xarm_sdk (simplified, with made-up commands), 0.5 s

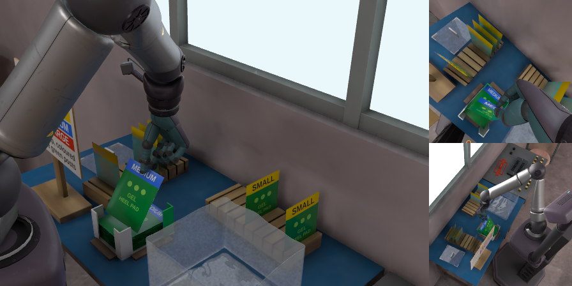R 375 150 153, -57 -12 -82, 76 32 -57, 0, tips 15 40 124, 17 54 125, 7 45 65, -10 42 57, -22 41 52. Base. Camera 51 -711 707, 43 77 -48, 87 -49 1
arm.set_servo_cartesian([375.5, 150.4, 153.3, -145.0, -5.1, 109.4])
arm.set_gripper_position(0)
arm.move_thumb(15.2, 39.6, 123.6)
arm.move_index(16.5, 54.2, 124.8)
arm.move_middle(6.7, 44.6, 64.8)
arm.move_ring(-10.4, 42.2, 57.3)
arm.move_little(-21.7, 41.1, 51.9)
base.move(0.0, 0.0, 0.0)

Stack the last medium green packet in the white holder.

arm.set_servo_cartesian([351.4, 148.4, 149.6, -144.9, -1.4, 104.6])
arm.move_thumb(16.0, 45.1, 121.9)
arm.move_index(17.4, 48.9, 122.9)
arm.move_ring(-10.6, 42.4, 57.0)
arm.move_little(-21.4, 41.0, 51.8)
